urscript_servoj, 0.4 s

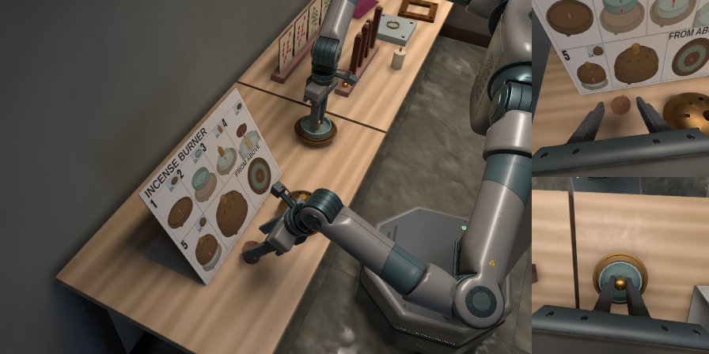R joints 98 9 -113 99 -85 67 -77, 543 38 851, 0 0 -100, 27 96 0, 25. L joints 1 63 8 111 -116 72 6, 574 540 876, 56 -10 -83, -18 -98 0, 75. Torso joints 680. Camera 370 1192 1867, 19 -65 -74, -95 -30 3
servoj([1.7062, 0.1501, -1.9791, 1.7251, -1.4895, 1.1669, -1.3389]) # right
rq_move(206) # right
servoj([0.0177, 1.1052, 0.1334, 1.9349, -2.0304, 1.2622, 0.1010]) # left
rq_move(107) # left
set_torso([0.680])

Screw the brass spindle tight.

servoj([1.7268, 0.1359, -2.0242, 1.7224, -1.4722, 1.1205, -0.2692]) # right
rq_move(229) # right
servoj([0.0226, 1.1055, 0.1300, 1.9329, -2.0293, 1.2639, 0.1009]) # left
set_torso([0.679])
